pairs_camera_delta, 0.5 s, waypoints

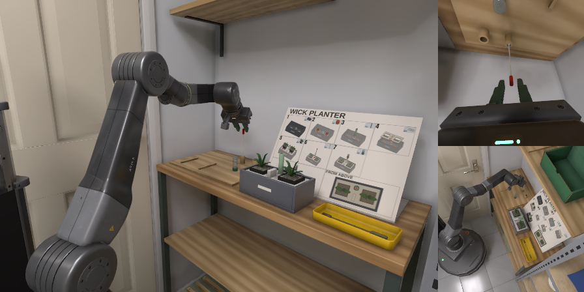R 98 -74 1096, 31 50 81, -90 -10 42, 27. Base. Camera 357, 1 -97 -24

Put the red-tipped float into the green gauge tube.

position x=+6 y=+9 z=+15 rotation rx=+0.0 ry=-0.1 rz=-0.1 grip=-1 | base forward=+0 left=+0 turn_left=+0.0
